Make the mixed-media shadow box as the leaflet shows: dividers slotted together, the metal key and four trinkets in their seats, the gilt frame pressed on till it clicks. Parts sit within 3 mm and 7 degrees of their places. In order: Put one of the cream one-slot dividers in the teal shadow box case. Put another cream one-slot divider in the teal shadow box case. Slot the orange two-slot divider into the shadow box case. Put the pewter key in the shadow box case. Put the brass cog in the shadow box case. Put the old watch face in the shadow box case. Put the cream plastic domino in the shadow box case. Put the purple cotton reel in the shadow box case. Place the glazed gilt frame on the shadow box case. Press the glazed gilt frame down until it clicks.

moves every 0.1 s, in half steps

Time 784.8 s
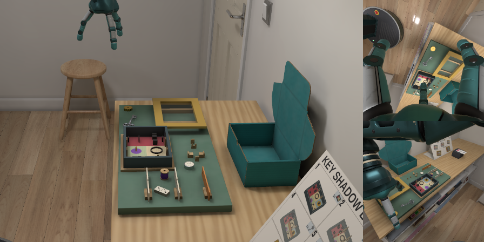C527 R439632656500600500600500498148t500416653i573542653m427542653e404554622

hold
B504500499
B514500495
B527500490
B539499485
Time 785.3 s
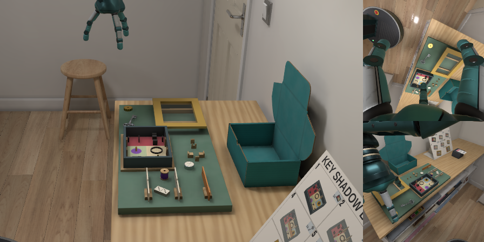C527 R447632654501600500600499496148t500416653i573542653m427542653e411554620

B550499481
B557499480
B561499479
R500500497 B562499477
B560499478
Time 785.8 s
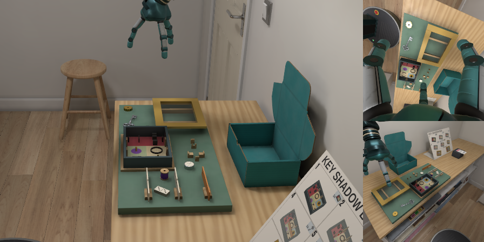C527 R487633641500600500599500488148t500416653i573542653m427542653e445554611

B554499480
B546499483
R496498501 B535499488
B522500493
hold
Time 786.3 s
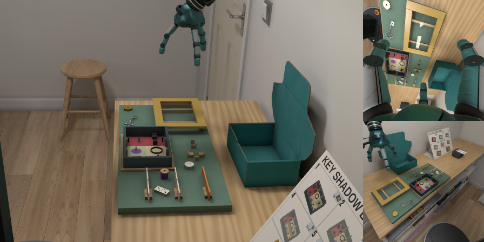C527 R510633631499600500599501483148t500416653i573542653m427542653e469555602

hold
hold
hold
hold
hold
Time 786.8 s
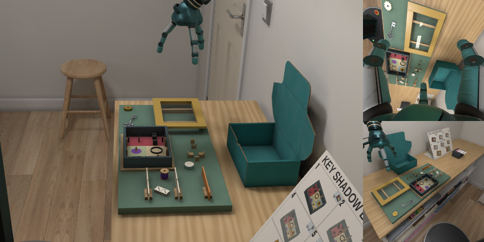C527 R508632631500600500599500484148t500416653i573542653m427542653e469554602

R504502499
R503502494499504499500
R507510485497510497500
R520518472494518494500
R533526457493524493500
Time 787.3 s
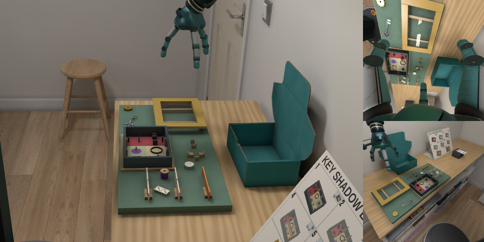C527 R512635627503600497596496474148t500416653i573542653m427542653e470557600

R542534443492532491500
R543540433490538490500e503554460
R542544420489546489500e499566456
R538546407487552487500e495570449
R534550397487558487500e489572443
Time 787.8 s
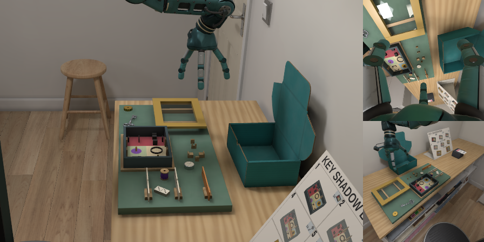C527 R523647605508598484576483438148t500416653i573542653m427542653e470572588

R527552387487564487500
R517552380487568487500
R504550376489572489500
R489548377492574489500
R473546378494576489500
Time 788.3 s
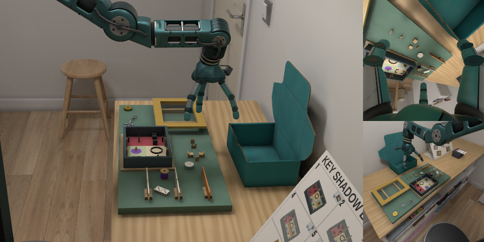C527 R525661571502596471519471406148t500416653i573542653m427542653e462593571

R459542384497578489500
R450538392499580487500
R443534402500580489500
R436528414503578489500
R433520426507574487500
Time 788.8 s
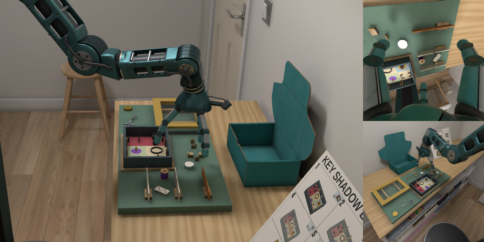C527 R510670544491597476446475419148t500416653i573542653m427542653e443613557

R430514437509570489500
R433510448509566489500
R437506458510560487500
R441500468510554487500
R448496475509548489500
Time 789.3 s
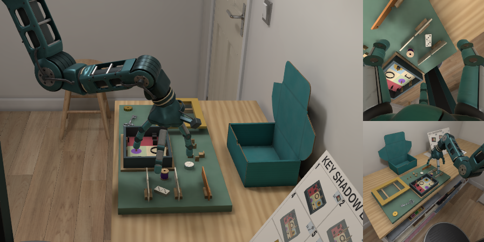C527 R492671532493599491408490461148t500416653i573542653m427542653e422624555

R455494482510542490500
R463494488509534492500
R470494490507528493500
R479494493504520493500
R486496497503512494500
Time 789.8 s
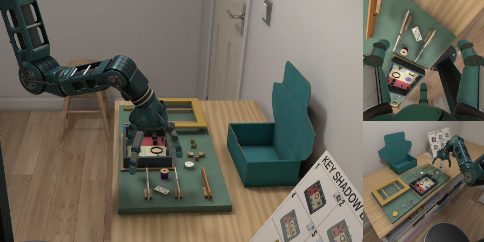C527 R484670529500600500401500487148t500416653i573542653m427542653e411628557

R493498498501506499500
hold
hold
hold
R500508500t500505500i496498500m504498500
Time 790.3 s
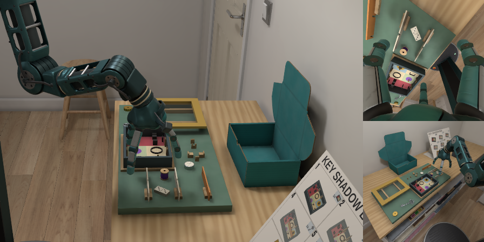C527 R484670529500600500401500489148t500416653i573542653m427542653e409628557

R500516500t500511500i491495500m509495500
R499520501t500511500i490494500m510494500
R499518501t500509500i491495500m509495500
R500516500t500506500i491495500m509495500
R500514500t500505500i491495500m509495500
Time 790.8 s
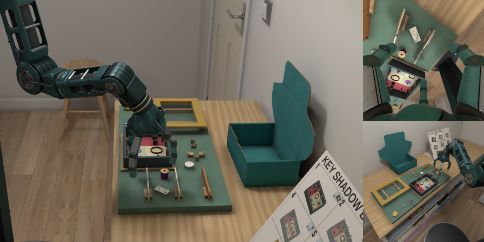C527 R484674529500600500401500489119t500431653i558534653m442534653e409628557

R500514500t500505500i491495500m509495500
R500512500t500507500i491495500m509495500
R500510500t500508500i490494500m510494500
R500508500t500508500i490494500m510494500
R500506500t500508500i490494500m510494500
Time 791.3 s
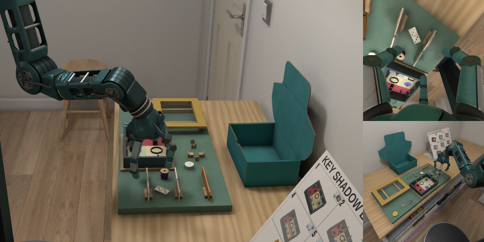C527 R484677529500600500401500489090t500442653i544525653m456525653e408628558

R500506500t500508500i490494500m510494500
Rt500508500i490494500m510494500
Rt500508500i489494500m511494500
Rt500511500i489494500m511494500
Rt500512500i489493500m511493500
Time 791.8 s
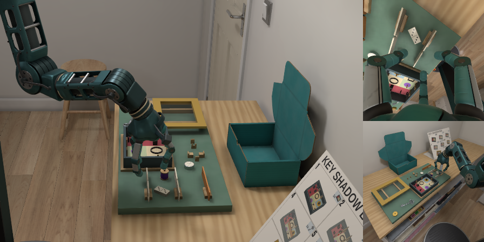C527 R484678529500600500401500489058t500456653i529517653m471517653e408628558

Rt500512500i489493500m511493500
Rt500513499i489493499m511493499
Rt500513499i494497499m506497499
Rt500513500i495497500m505497500
Rt500512500
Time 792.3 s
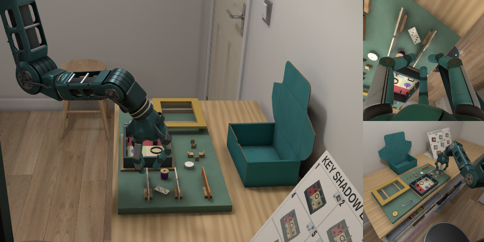C527 R484678529500600500401500489027t500475652i517510653m483510653e408628558

Rt500501499i495497498m505497498
Rt500508496i486492493m514492493
Rt500501500i498499499m502499499
Rt500508498i494497497m506497497
Rt500510497i491495495m509495495
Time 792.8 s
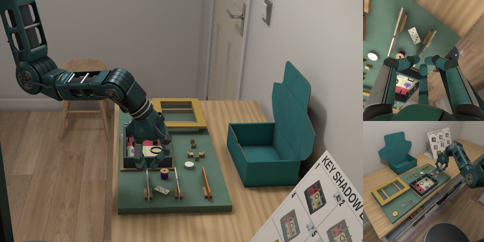C527 R484678529500600500401500489008t500484650i509505649m491505649e408628558

Rt500499502i506503503m494503503
Rt500496503
hold
R500510500
R500526500
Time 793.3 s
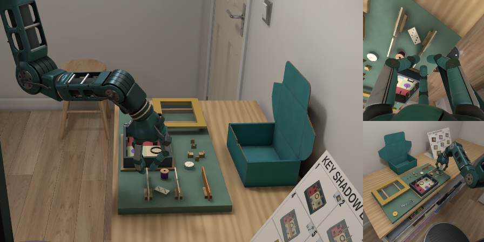C527 R484679529500600500401500489019t500482652i515509652m485509652e408628558

R501536499
R501536499
R501530499
R500524500
R500518500
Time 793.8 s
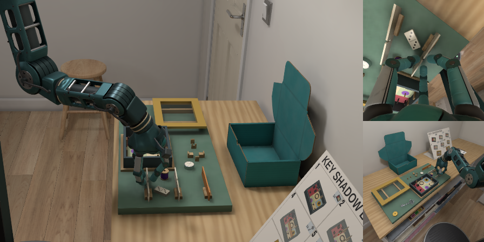C527 R484688529500600500401500489019t500482653i515509653m485509653e408628558

R500514500
R500508500
hold
hold
Rt500504500i497498500m503498500
Rt500505500i496497500m504497500
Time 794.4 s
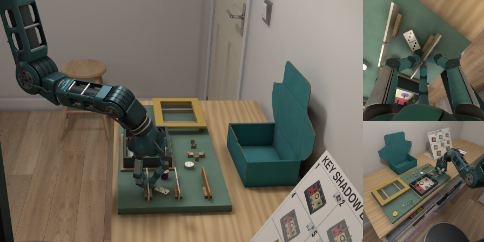C527 R484689529500600500401500489016t500484653i514508653m486508653e408628558

Rt500505500i495497500m505497500
Rt500505500i495497500m505497500
Rt500505500i495497500m505497500
Rt500505500i495497500m505497500
Rt500500499i494497499m506497499
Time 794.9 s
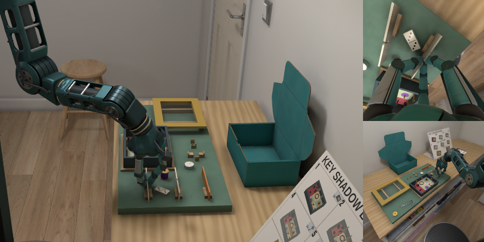C527 R484689529500600500401500489005t500489654i509505654m491505654e408628558

Rt500504498i495497497m505497497
Rt500510495i490494493m510494493
Rt500515493i485491489m515491489
Rt500515492i484491489m516491489
hold
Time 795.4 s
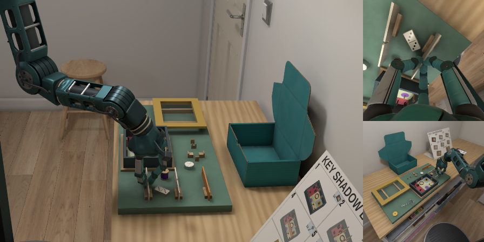C527 R484689529500600500401500489000t500489653i506503652m494504652e408628558

hold
R500498500
R500488500e500488500
R500472500e500472500
R500460500e500460500
R499460501e500458500
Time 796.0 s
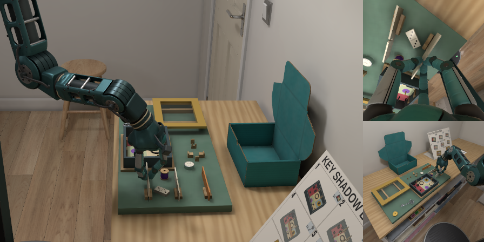C527 R484684529500600500401500489000t500489653i506503652m494504652e408623558

R500470500e500466500
R500486500e500484500
hold
hold
R500488500
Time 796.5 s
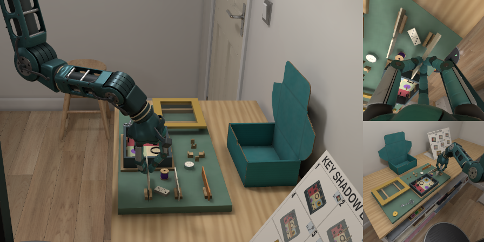C527 R484680529500600500401500489000t500489653i506503652m494504652e408619558

R499478501
R499472504500496500500
R500474511500488500500
R500482525500470500500
R498494541500450500500
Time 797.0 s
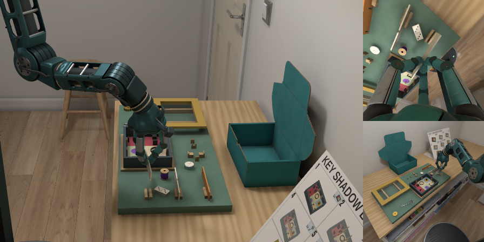C527 R484674532500600500403500477000t500489653i506503652m494504652e408619558

R496500557500432500500
R495500569501420501500
R495498575501414501500
R495498575501412501500
R495500575501412501500
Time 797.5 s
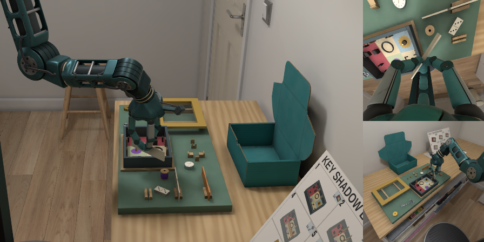C527 R482674550500600499444499417000t500489653i506503652m494504652e410618559

R496502573503414500500
R496500565503422500500
R497500554501434501500
R498506538501456501500
R500512523501474501500
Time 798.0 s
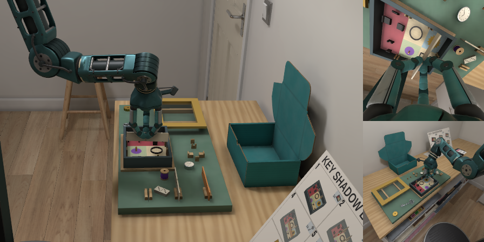C527 R481674566500600500506500400000t500489653i506503652m494504652e417617561

R498508510
R499502501
R500500500500500500500
hold
R500500500
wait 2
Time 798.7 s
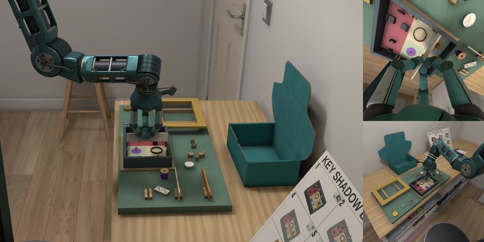C527 R481675568500600500511500401000t500489653i506503652m494504652e418617562

R500504497504502504500
R501508496507502510500
R501510496
R501510499501500504500
R500510500
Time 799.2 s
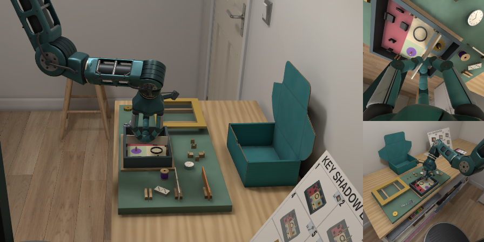C527 R481678567494600503510504401000t500489653i506503652m494504652e421615561

R501506501
R501506501
R503506500
R503506500
R501506499500500497500
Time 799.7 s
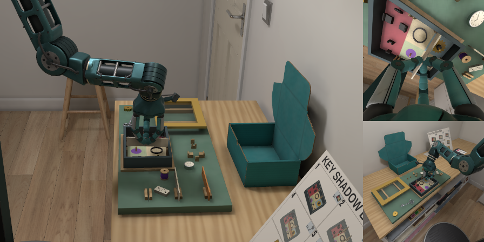C527 R481680567495600503510504401000t500489653i506503652m494504652e422615560

R500506500
R499506501500500497500
R497508500500500494500
R497512500502500493500
R497514500500500494500
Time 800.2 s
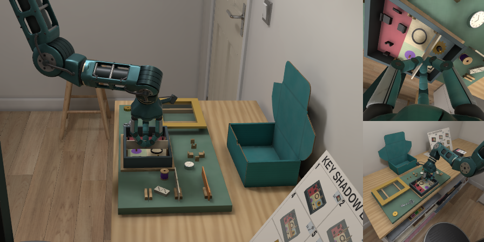C527 R481682567499600504510504401000t500489653i506503652m494504652e419616561

R497516500501500496500
R497520500500500497500
R499522499
R500518500
R500514500
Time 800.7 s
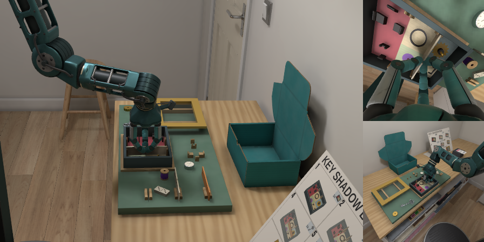C527 R481687567501600504510503401000t500489653i506503652m494504652e419616561

R500508500
R500506500
hold
hold
Rt500511495i489494493m512493493
Rt500504499i496498498m504498498
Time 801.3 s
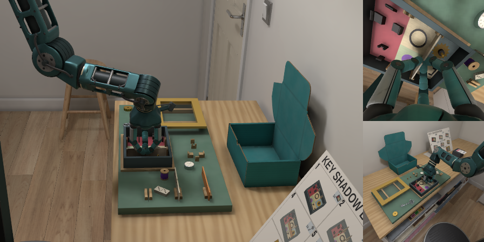C527 R481688567501600504510503401000t500489653i506503652m494504652e419616561

Rt500499500i501500500m499500500
Ri501501500m499501500
Rt500498499i502501499m498501499
Ri502501500m498501500
Rt500495499i506503500m494503500
Rt500493500i509505501m491505501
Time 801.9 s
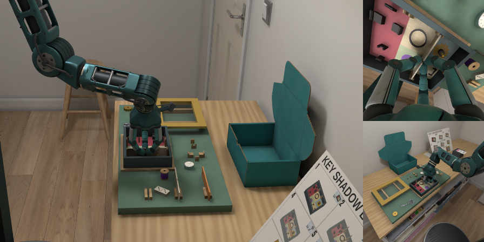C527 R481688567501600504510503401008t500485653i509505652m490506652e419616561

Rt500496500
Ri504502500m496502500
Ri501501500
hold
hold
R500490500
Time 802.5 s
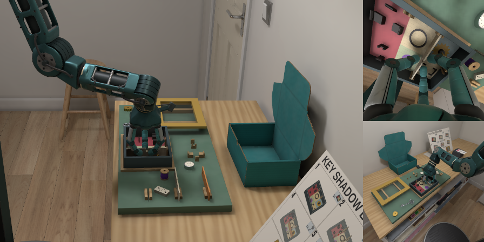C527 R481688567501600504510503401021t500481653i516509652m484509652e419616561

R500478500
R500466500
R499460499500502500500
R504466493500510500500
R512476483501522501500
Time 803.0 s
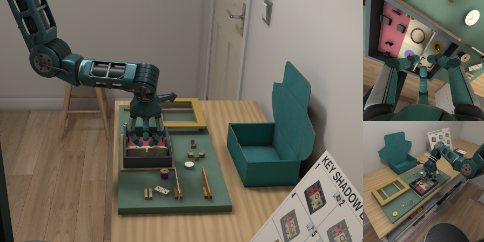C527 R481679566501600503505503400021t500481653i516509652m484509652e417617561

R522486468500538503500
R529494455499556501500
R535500444497570500500
R539502437497578500500
R542500434499582501500
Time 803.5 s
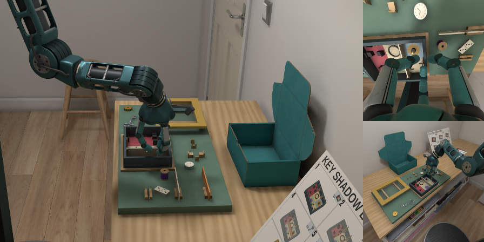C527 R490678552501600502447502415021t500481653i516509652m484509652e418616558

R542500434499582501500
R542500434497582500500
R540500435497580500500
R539498442499572501500
R532500452499560501500
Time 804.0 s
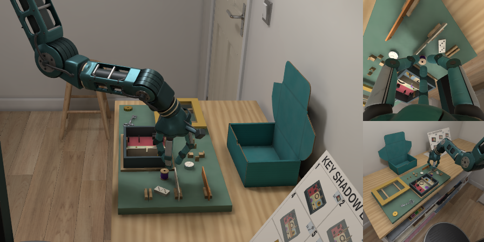C527 R502678535500600501404500472021t500481653i516509652m484509652e423614554

R522500465497542500500
R513500479497526500500
R506498492499512499500
R501500499499504499500
hold
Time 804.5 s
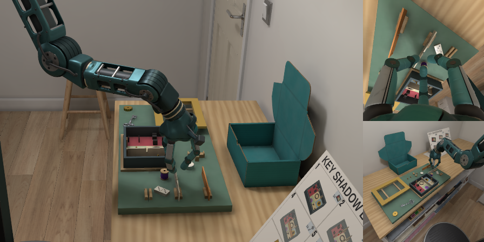C527 R504678531500600500401500489021t500481653i516509652m484509652e425613553

hold
hold
R499516499
R497534500
R497538500
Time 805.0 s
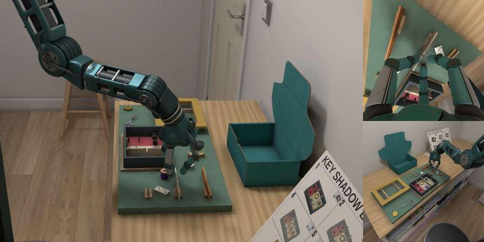C527 R504683531500600500401500489021t500481653i516509652m484509652e426613553

R500532500
R500526500500502500500
R500522500
R500516500
R500512500
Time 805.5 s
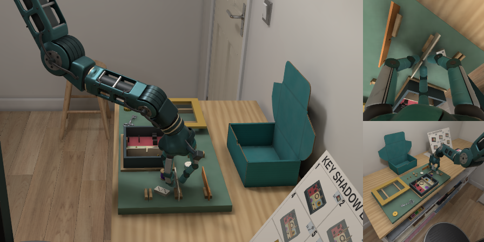C527 R504689531500600500401500490021t500481653i516509652m484509652e427612552

hold
hold
hold
Rt500505500i497498501m503498501
hold
Rt500505500i496498500m504498500
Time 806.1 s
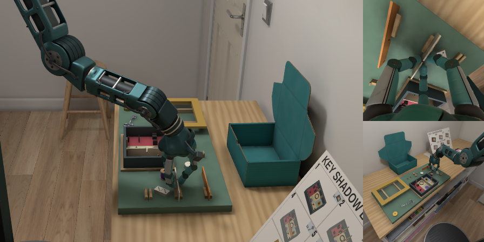C527 R504690531500600500401500490014t500485653i514508653m486508653e428612552

Rt500505500i495497500m505497500
Rt500505500i495497500m505497500
Rt500505500i495497500m505497500
Rt500500499i494497499m505497499
Ri499499499m506496499
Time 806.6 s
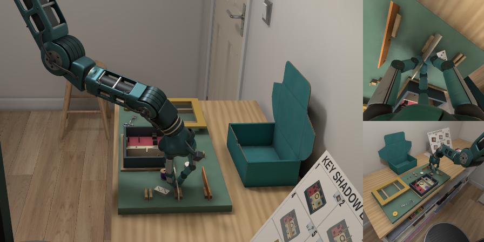C527 R504690531500600500401500490005t500488653i508505653m491505653e428612552

Rt500506497i495497497m505497497
Rt500513495i491494494m509495494
Rt500516493i484491490m515491489
Rt500516492i484491489m516491488
Rm516491489
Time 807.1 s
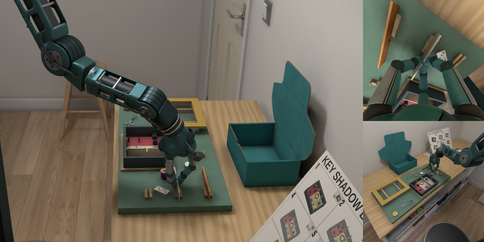C527 R504690531500600500401500490000t500489653i506504652m494504652e428612552

hold
hold
R500490500
R500476500
R497462500
